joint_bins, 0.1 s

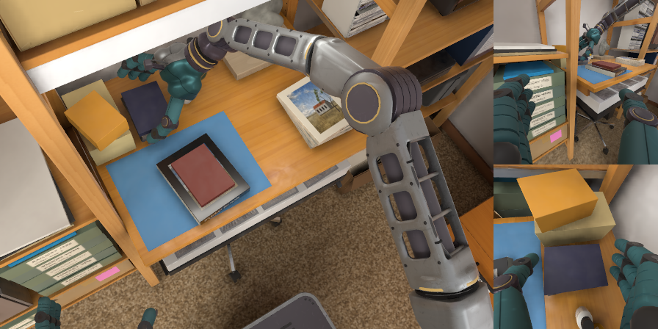R joints 4 62 7 61 20 46 -9, 949 17 73, 23 63 -74, 97 -19 13, 176, tips 0 -104 232, 37 101 235, 0 100 234, -37 101 235. L joints 75 46 7 129 76 71 -99, 487 354 54, 82 -57 -7, -57 -82 3, 202, tips 0 120 232, 37 -117 234, 0 -117 234, -37 -117 234. Torso joints 21. Camera 243 171 1173, 33 -26 -91, -51 -86 6

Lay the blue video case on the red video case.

128 128 128 128 128 128 128 222 128 128 128 128 128 128 128 128 128 128 128 128 128 128 128 128 128 128 128 255 128 128 128 128 128 128 128 128 128 128 128 128 128
